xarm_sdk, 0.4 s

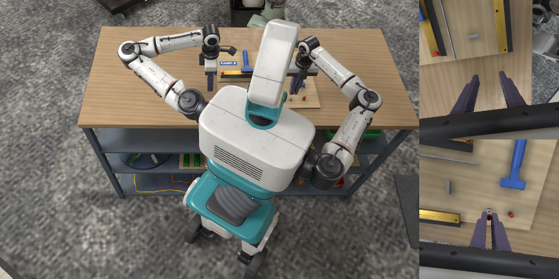R 494 9 72, 1 0 -100, 55 -83 0, 10. L 305 325 109, -1 0 -100, -83 -55 1, 45. Base. Camera -539 -177 1206, 46 27 -84, 53 -85 2
right.set_servo_cartesian([494.2, 8.7, 72.4, 179.7, -0.3, 33.5])
right.set_gripper_position(69)
left.set_servo_cartesian([304.7, 324.6, 109.0, 179.6, 0.1, -56.5])
left.set_gripper_position(301)
base.move(0.0, 0.0, 0.0)

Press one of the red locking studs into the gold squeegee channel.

right.set_servo_cartesian([493.9, 9.1, 72.5, 179.8, -0.3, 33.5])
right.set_gripper_position(0)
left.set_servo_cartesian([304.5, 325.0, 109.2, 179.6, 0.1, -56.5])
base.move(1.1, 0.0, 3.8)
